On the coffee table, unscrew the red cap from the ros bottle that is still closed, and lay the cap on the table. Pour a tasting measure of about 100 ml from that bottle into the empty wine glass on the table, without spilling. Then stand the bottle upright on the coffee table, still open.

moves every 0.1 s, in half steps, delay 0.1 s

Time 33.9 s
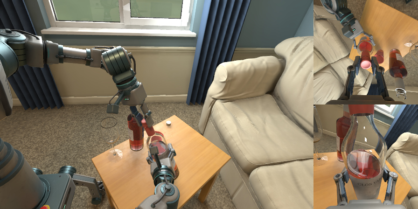C536 R505634352497528596592464513072e451593248 L490594353537592489415539536030e445571430

L496496500460398513500e500514493
R499492497 L496496500461398514500e502502497
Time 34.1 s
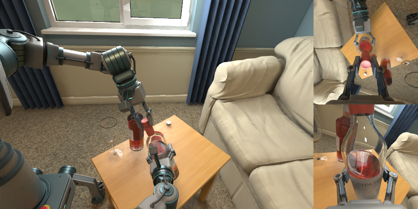C536 R505634352498528596592463512072e450593247 L490594353538592488407537494030e444575428

L495496501461400514500e501498498
L495496501461400514500e502494501
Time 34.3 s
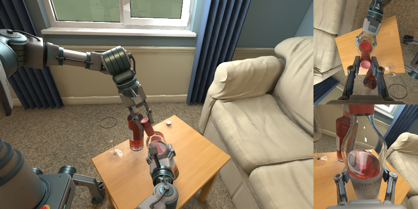C536 R505634352498528596592463512072e450593247 L490594353538592488416529455030e444575428

L493496500460400516500e501500498
L494496499460400516500e500502496
